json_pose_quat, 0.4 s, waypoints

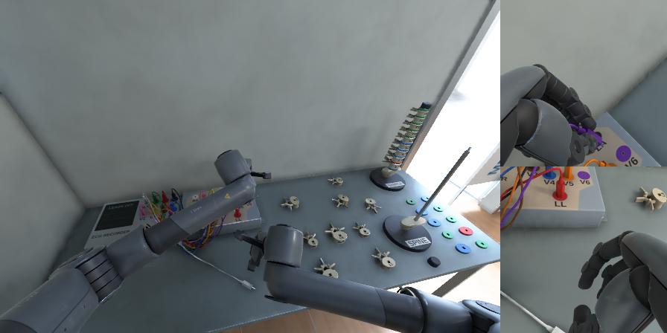R 449 5 90, -15 39 -91, 93 -25 -26, 8, tips 18 29 108, 25 63 109, 6 44 75, -13 40 67. L 680 30 184, 17 -6 -98, -99 1 -17, 2, tips 17 -39 122, 25 -58 124, 6 -56 123, -14 -43 57. Base. Camera 137 3 668, 80 2 -61, 3 -100 0
{"right": {"position": [0.449, 0.005, 0.090], "rotation": [0.207, -0.788, -0.577, -0.055], "gripper": 0.008, "thumb": [0.018, 0.029, 0.108], "index": [0.025, 0.063, 0.109], "middle": [0.006, 0.044, 0.075], "ring": [-0.013, 0.040, 0.067]}, "left": {"position": [0.680, 0.030, 0.184], "rotation": [0.038, -0.699, 0.709, -0.081], "gripper": 0.002, "thumb": [0.017, -0.039, 0.122], "index": [0.025, -0.058, 0.124], "middle": [0.006, -0.056, 0.123], "ring": [-0.014, -0.043, 0.057]}, "base": [0.000, 0.000, 0.000]}

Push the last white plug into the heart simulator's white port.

{"right": {"position": [0.409, 0.004, 0.067], "rotation": [0.189, -0.800, -0.568, -0.046], "thumb": [0.017, 0.029, 0.108], "index": [0.025, 0.063, 0.110], "middle": [0.006, 0.044, 0.076]}, "left": {"position": [0.708, 0.025, 0.123], "rotation": [0.053, -0.705, 0.705, -0.053], "gripper": 0.000, "thumb": [0.021, -0.066, 0.109], "index": [0.024, -0.041, 0.117], "middle": [0.006, -0.043, 0.117], "ring": [-0.013, -0.043, 0.057]}}
